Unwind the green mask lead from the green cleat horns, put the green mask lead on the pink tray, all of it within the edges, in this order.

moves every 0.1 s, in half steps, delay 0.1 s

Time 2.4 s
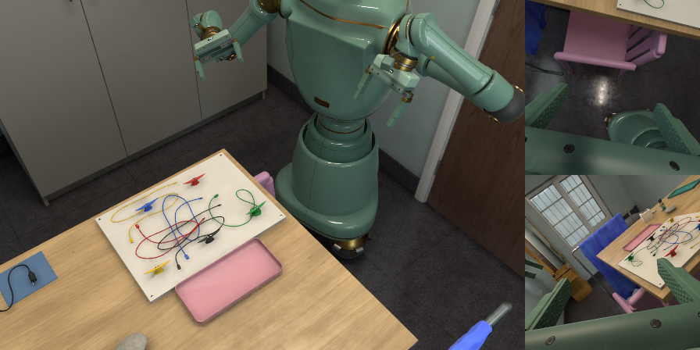C548 R468711542525507403409537480110e463759644 L564705488462590479444496583110e644696484

hold
B501500499
B505501495
R500500500 L500500500 B509501490
B514502485
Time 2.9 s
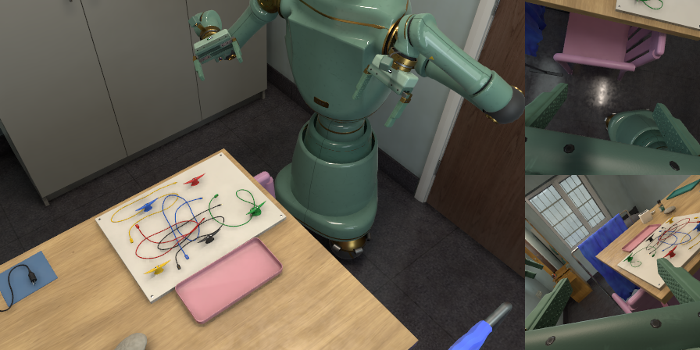C548 R466710542523507403409537481110e463759644 L561705487462590479446496584110e641696481

B518502481
B522502477
B524503474
B526503471
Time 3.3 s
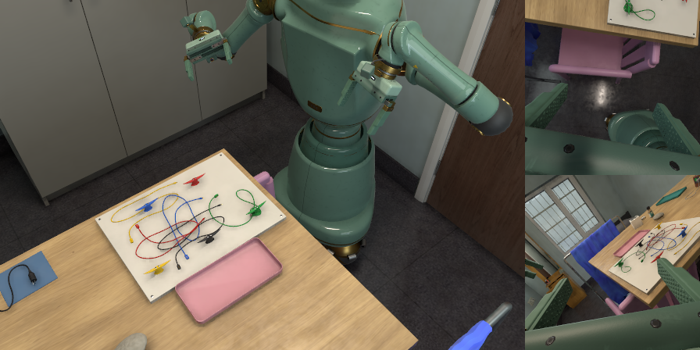C548 R457711541517507402408537487110e461759644 L548705480460590482451496587110e627696469

B528503470
B528503470
B528503470
B526503472
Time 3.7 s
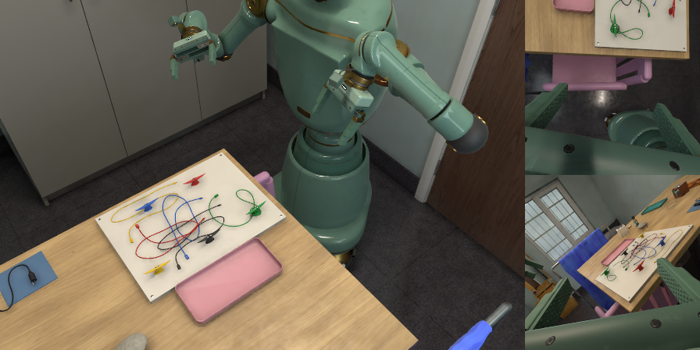C548 R445711542508507401407537495110e458759643 L530705472459590486459496591110e608696454

B524503474
B521502478
B518502482
B513502486
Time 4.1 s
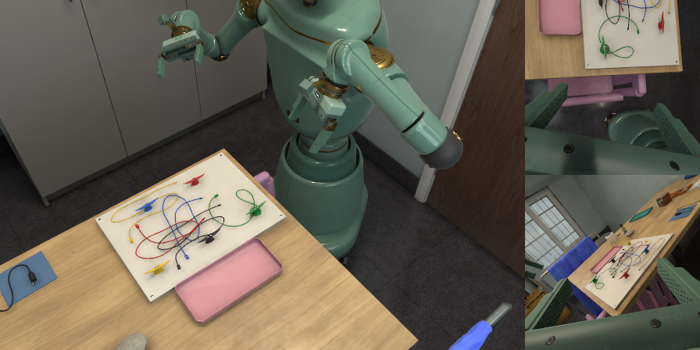C548 R436711543501507400407537502110e455759643 L516705468458590489466496594110e593696444

B508501490
hold
hold
hold
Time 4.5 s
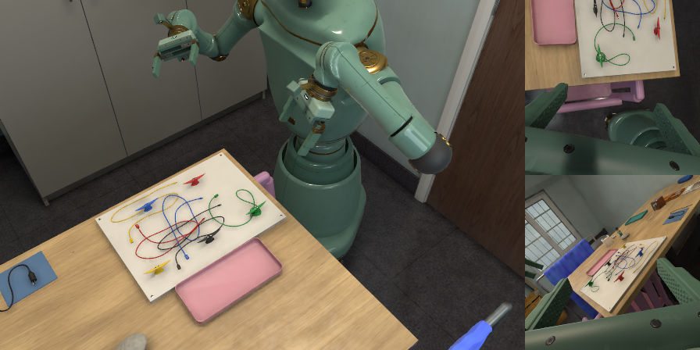C548 R434711543499507400407537503110e455759643 L512705467458590489467496594110e589696442

hold
hold
hold
L480508492500496500460
L455520482501494498460
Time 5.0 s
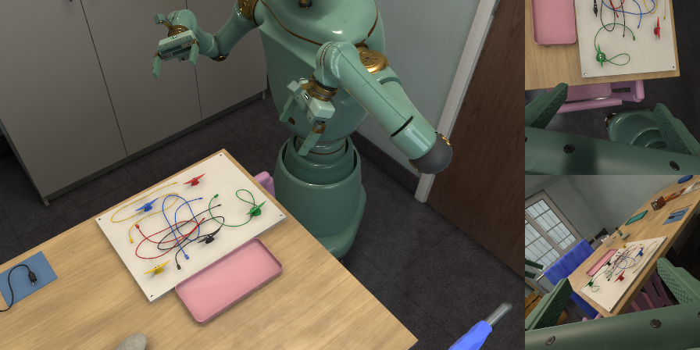C548 R434711543499507400407537503110e455759643 L513705467458590489467496594110e589696442

L434532480499490497460
L423540483499486497460
L422546498499484497460
L427552515499482497500
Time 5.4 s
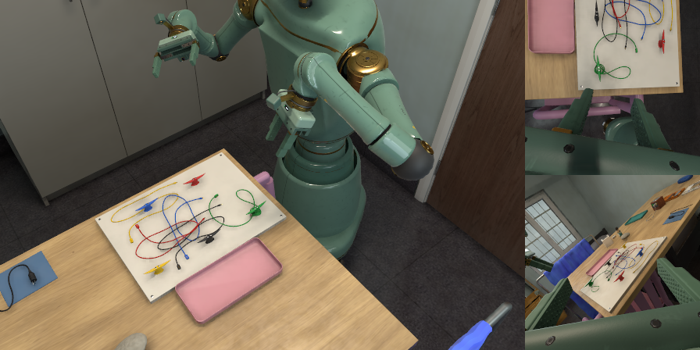C548 R434711543499507400407537503110e455759643 L498713463461591486459497591025e572699439

L435558530498480499500
L446560540498478499500e429502502
L465552538498482499500e445488506
L481536533498486499500e462490503
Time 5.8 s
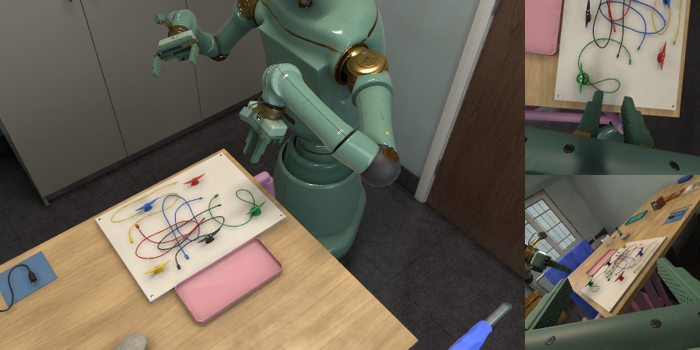C548 R434711543499507400407537503110e455759643 L485726469466592479446499584025e557700439

L493520519e478496504
L499506506
L502500501500500500500
hold
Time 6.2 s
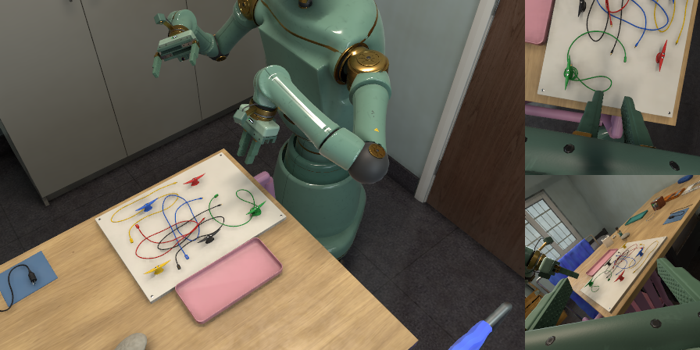C548 R434711543499507400407537503110e455759643 L483729472468592477442500582025e554700439

L499502502
L496522498506500492500
L492542494513500484500
L488556492516500477500
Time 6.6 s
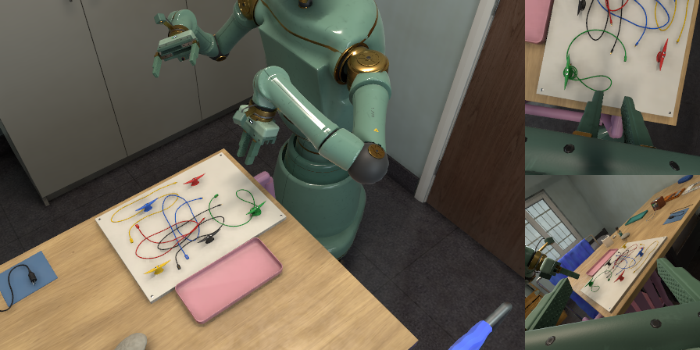C548 R434710543499507400407537503110e455759643 L483733472472594480442500581025e553702440

L488560494517500475500
L489560495517500475500
L490558493518500478500
L492550494514500482500
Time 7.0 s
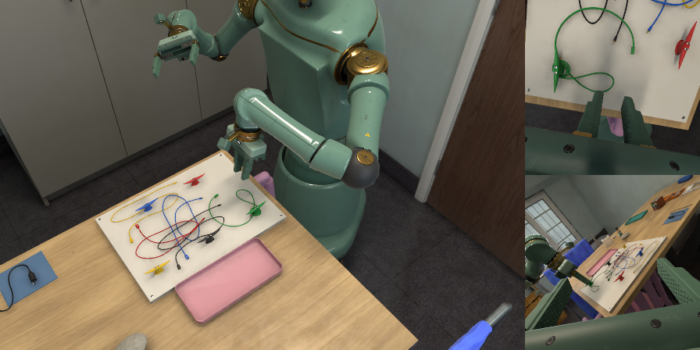C548 R434711543499507400407537503110e455759643 L480746471490599492442500581025e549707441

L494540495509500487500
L498530499
L500524500
L500512500500500500500
